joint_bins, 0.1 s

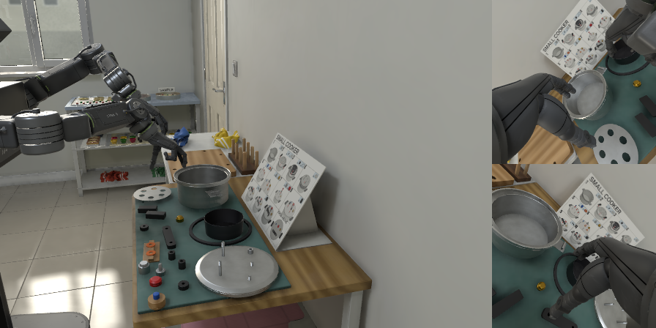R joints 94 30 -94 92 63 -66 58, 607 -59 204, 0 0 -100, 98 20 0, 81, tips 13 -11 103, 20 89 104, 6 90 105, -8 34 56, -18 33 50. L joints 121 33 -113 109 76 -66 78, 540 86 274, 0 0 -100, -100 3 0, 75, tips 13 4 105, 20 -84 105, 5 -84 105, -8 -33 56, -18 -33 50. Torso joints 714. Base. Camera 748 -1264 624, 8 94 -33, 100 -9 0

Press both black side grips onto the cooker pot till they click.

128 128 128 128 128 128 128 255 128 128 128 128 128 128 128 128 128 128 128 128 128 128 128 121 120 124 128 118 130 140 240 128 128 128 128 128 128 128 128 128 128 128 128 128 128 128 129 128 128 128
